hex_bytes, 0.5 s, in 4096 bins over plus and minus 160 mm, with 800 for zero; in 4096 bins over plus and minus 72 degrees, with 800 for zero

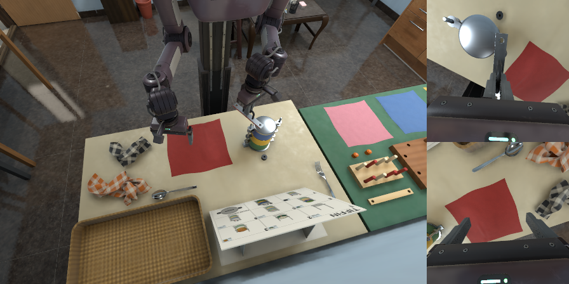R -139 641 385, 0 100 0, -100 0 9, 110. L 143 625 512, 0 100 0, -75 0 -66, 7. Base. Camera 844, 1 86 51, 100 -1 0

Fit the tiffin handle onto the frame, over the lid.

80080080080080080000090A7397FC8047FA5EAFFD800800800
